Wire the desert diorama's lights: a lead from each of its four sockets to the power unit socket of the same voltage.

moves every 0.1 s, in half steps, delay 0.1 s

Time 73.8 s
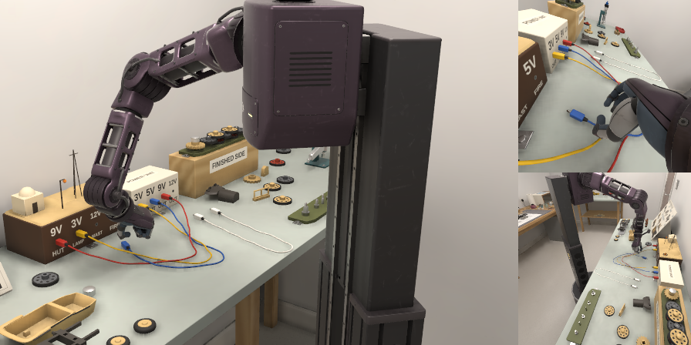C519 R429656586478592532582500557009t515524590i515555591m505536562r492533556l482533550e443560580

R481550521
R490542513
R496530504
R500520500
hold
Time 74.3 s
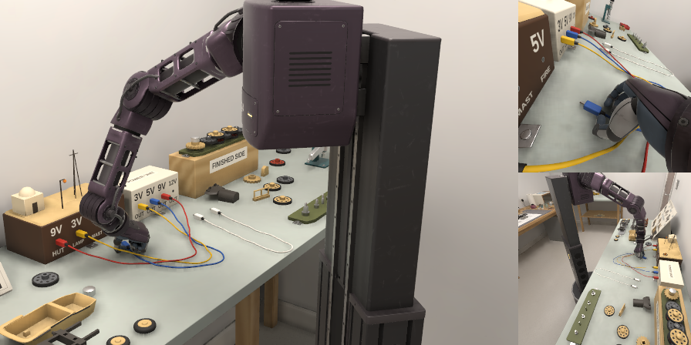C519 R426666589479593531582500557009t515524590i515555591m505536562r492533556l482533550e444568574

hold
Rt499503499i500496499r500500499l500500499
Rt500507498i501493498m501500498r500500497l500500498
R501502499t500509497i501491497m501500497l501500498
Rt500506498i501495498l501501498
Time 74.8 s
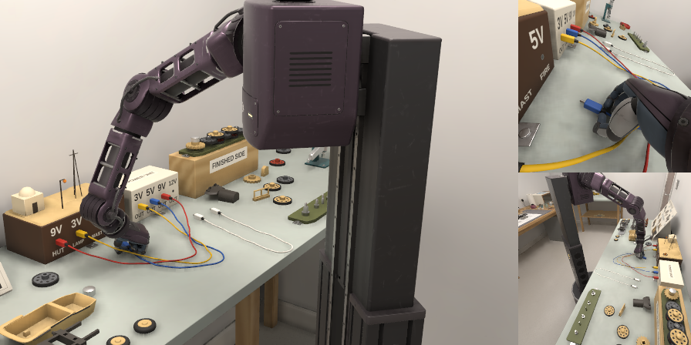C519 R426666589479593531582500558001t516529588i516549589m505536560r492533553l482533548e444568574

Rt500501500i499500500m500500497r500500498l501501498
Rt499492503i499508503m500500502r500500502l500500502
Rt498490504i498509504m499501503r500501503l500499502
Rt499498502i500500502
Rt500506499i501493499m500501500r500501499l500500499
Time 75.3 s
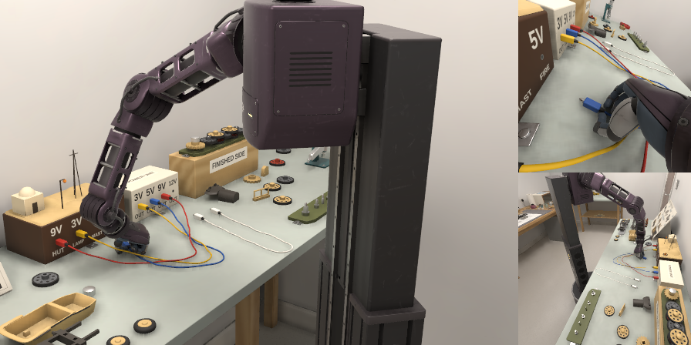C519 R426666589479593531582500558007t515526590i515553591m505537561r492534555l482533549e444568574

Rt500511496i502489495m500500497l500500498
Rr500500498l501500498
R501498499t500507497i501494497m500500497r500500498l501501498
R501490499t500503500i500497500m500500497r500500498l501501498
R501478501494498503500t500500501i500499501r500500498
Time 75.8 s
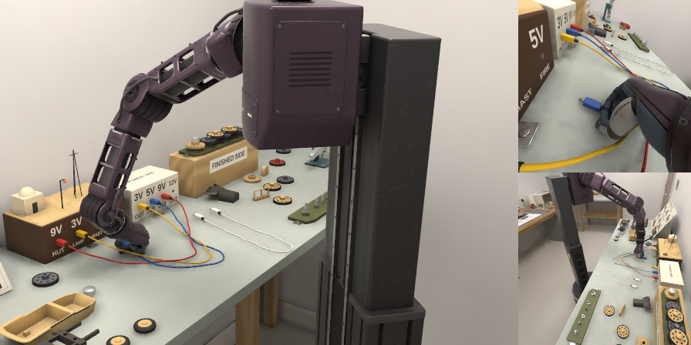C519 R426665589479593531582500558000t515532589i516547590m505537557r492534552l483534546e444568574

R501464504484496504500t500501500i500498500m500500498r500500498l500500498
R504458513476488504500t500503499i500497499m500500498r500500498
R505456528473480507500i501496499m500500498r500500498e539442583
R508462548481472510500m500501498r500500498l500501499e551454581
R509474567497468514500r500501498e554472567
